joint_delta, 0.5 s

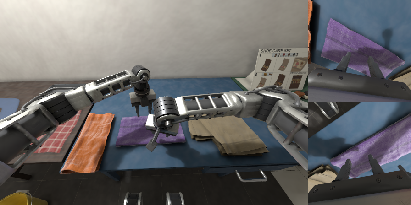R joints 73 23 -92 120 -120 91 -70, 345 -28 873, 21 1 -98, 22 97 6, 50. L joints 68 17 -74 79 -106 99 77, 457 52 872, -14 0 -99, 30 -95 -4, 50. Torso joints 412. Base. Head 0 45. Camera 121 0 1287, 71 0 -71, 0 -100 0

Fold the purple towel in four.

R509435456444469472388500 L503424477403505477347500 E500500
